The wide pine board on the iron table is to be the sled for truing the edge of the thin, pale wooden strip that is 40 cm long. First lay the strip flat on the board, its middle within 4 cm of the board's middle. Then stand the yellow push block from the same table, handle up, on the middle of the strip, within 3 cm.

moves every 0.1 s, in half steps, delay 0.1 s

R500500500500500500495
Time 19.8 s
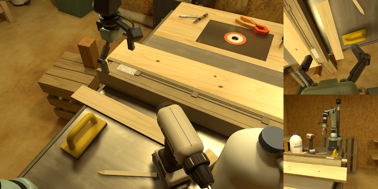C549 R483592359505600501443503418092e443522306

R497512503497500497500
R492530510494502492500
R483550519488504485500
R475566527484506479500
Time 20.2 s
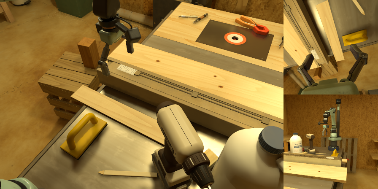C549 R482595360507600499443503418087e443522307

R466576537480506474500
R457578542475506468500
R448580550473502467500
R439582551472498467500
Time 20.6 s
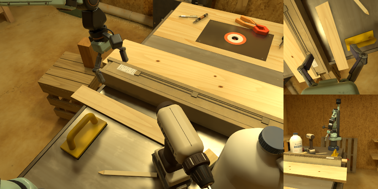C549 R476608366523596486440502420087e438527318

R433588550475496468500
R430590547477492470500
R432588542482490474500
R434580536482490479500
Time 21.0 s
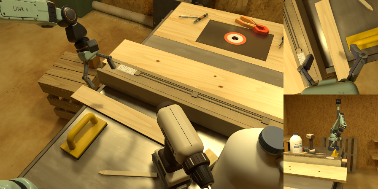C549 R465623375541587473443501418087e426541334

R441566528487492483500
R449552524490494486500
R465534515493496489500
R482518508
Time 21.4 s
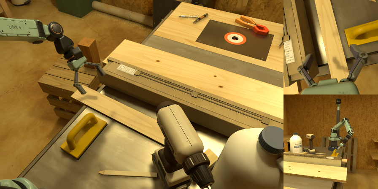C549 R455634380551580468447500415087e416555343

hold
hold
R500504500
R500524500
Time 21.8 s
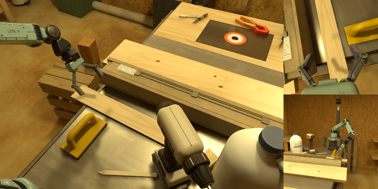C549 R454635380553578467447500415087e413559344

R500550500
R499574502499498502500
R500586500
R500580500
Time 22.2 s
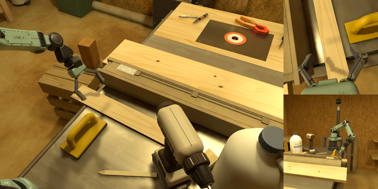C549 R454644380552579467447500415087e414563345

R500566500
R497546501502500501500
R500532500
R500518500
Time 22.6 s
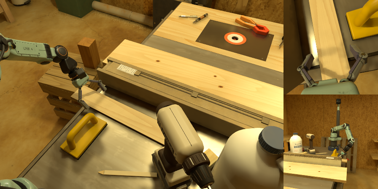C549 R453655380552579468448500415087e415571348

hold
hold
hold
R500500500500500500460
R500500500500500500460
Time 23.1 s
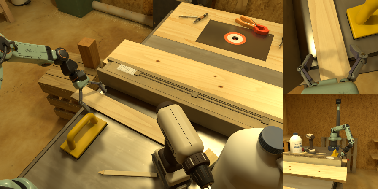C549 R453657380552579468448500415087e415572349

R500500500500500500460
R500500500500500500460
R500500500500500500490
R501500498500500500490
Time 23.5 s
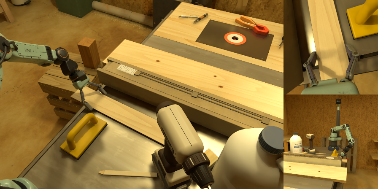C549 R453657380552579468448500415069e415572349

R501498498500500500490
R501488498
R500472500
R500452500
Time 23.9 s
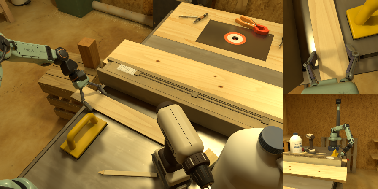C549 R453656380552579468448500415069e415572348

R500442500
R500438500499500497500
R500446500
R501464498
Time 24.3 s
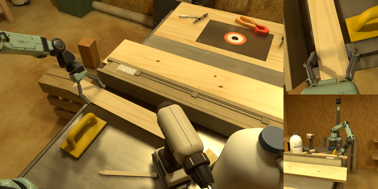C549 R454646380552579468448500415069e415565347

hold
hold
R500498500
hold
R501496503
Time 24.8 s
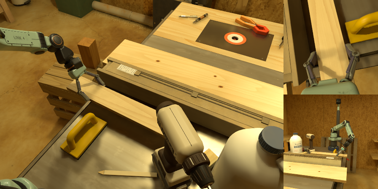C549 R454643380552579468448500415069e414562345

R513484507501500498500
R525468513501498496500
R544448524506496496500
R559438532506494494500
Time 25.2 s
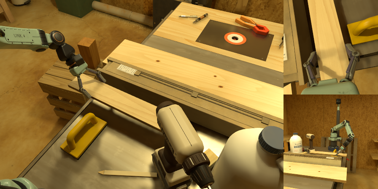C549 R456640381553579469448501414069e414562345

R581434540511492493500
R595440544512490491500
R608450549513486492500
R614460549514484490500
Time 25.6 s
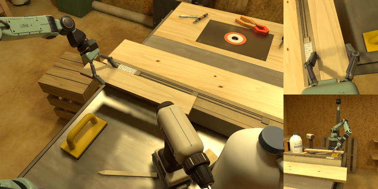C549 R470629388557579477453508412069e418559345

R619466549516482491500
R619468547516482491500
R620466545515480493500
R619464540515480493500
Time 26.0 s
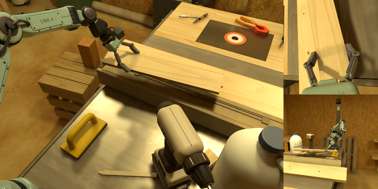C549 R490623397562578490463518409069e428560346

R621460537515478495500
R622462533515478495500
R621478528515478495500
R619504523515478495500
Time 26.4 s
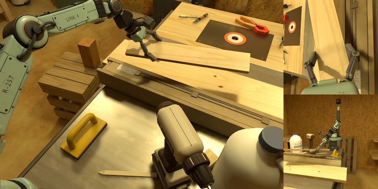C549 R511617403565576505476527407069e440563346

R598548518512482496500
R572584513510488497500
R542610507504492499500
R525614502503496499500
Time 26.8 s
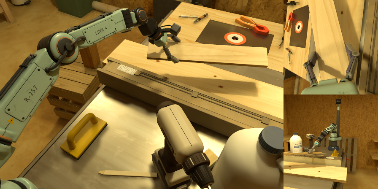C549 R527625406565574517486534407069e454571345

R510604501
R504588501
R499566502
R500548500
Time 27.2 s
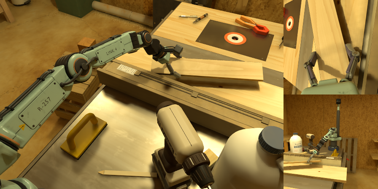C549 R530642406565574518487534407069e458585345

R500530500
R500522500
hold
hold
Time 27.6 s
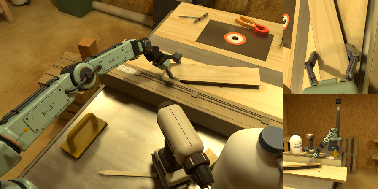C549 R530648406565574518487534407069e460591344

hold
hold
R500500500500500500513
hold
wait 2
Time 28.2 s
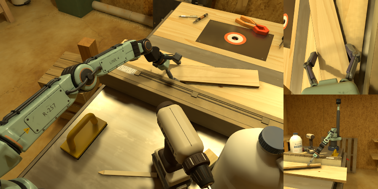C549 R530648406565574518487534407076e460592344

hold
hold
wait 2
R500480500
R500456500
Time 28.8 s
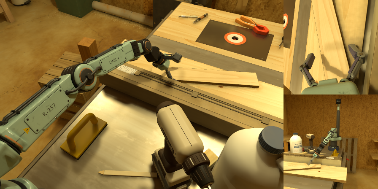C549 R530649406565574518487534407082e460592344

R491424497501506498500
R479410488502516494500
R453402471505532491500e436394513
R430408452508548488500
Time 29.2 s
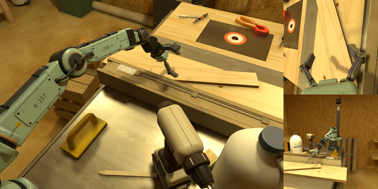C549 R528636405567573515483535408082e456582346

R410428432509560486500
R401452420509566486500
R397476412510568489500
R394492411512570491500
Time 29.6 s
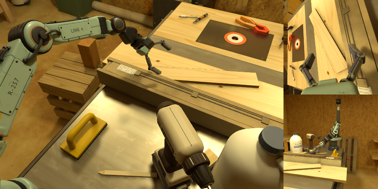C549 R513624394574567495456543421082e441566347

R392504410512570491500
R389512412512570491483
R387520411512570491500
R384526414513570492500
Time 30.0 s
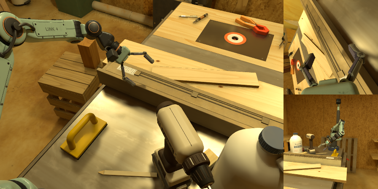C549 R494624379571564471432551448081e429561346

R382528420513572492500
R380528425514570490500
R377526433512570490500e482506502
R375524439511570487500
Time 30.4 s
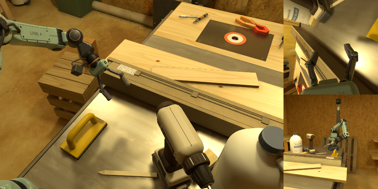C549 R474629365558564450420558483065e423559345

R375518447509570486500
R378512454507568486500
R387504466505560487500e467508499
R397500472504554489500e465504496
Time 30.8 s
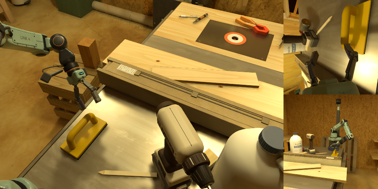C549 R453631356540564434426565518065e420560345

R416496479501544490500e470500496
R434494483501536492500e480498495
R459496490499522496500
R480498495
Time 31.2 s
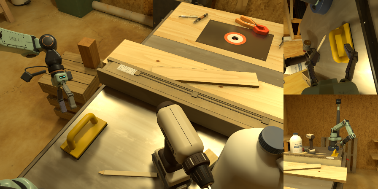C549 R439631352526562426437569536065e415560345

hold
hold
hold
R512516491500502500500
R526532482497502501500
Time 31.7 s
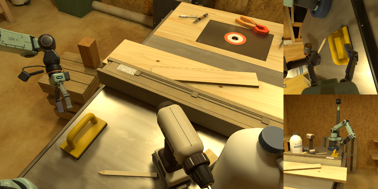C549 R438630352524562426438569538065e414560344

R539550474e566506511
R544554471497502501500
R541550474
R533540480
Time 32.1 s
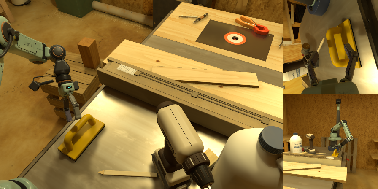C549 R444639347523561424439570538065e423561346

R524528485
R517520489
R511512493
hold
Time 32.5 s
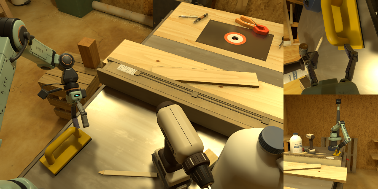C549 R448644345523561424439569538065e430563347

hold
hold
R481486500
R459474496500504500500
R432466482500506500500
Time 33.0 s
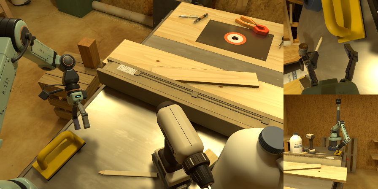C549 R448644345522561424439569538065e431563347

R420472463500510500500
R423488443500510500500
R439506434500512500500
R463518438499510502500
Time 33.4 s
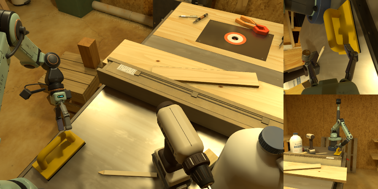C549 R436639339519561423441569541065e432557344

R481524451499508502500
R497524467
R504520478
R506512489
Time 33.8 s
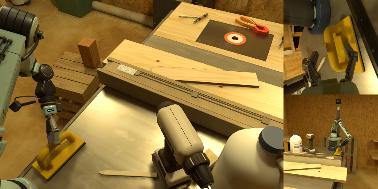C549 R431642330515561423442569543065e440557344

hold
hold
R500500500
hold
R500500500500500500460
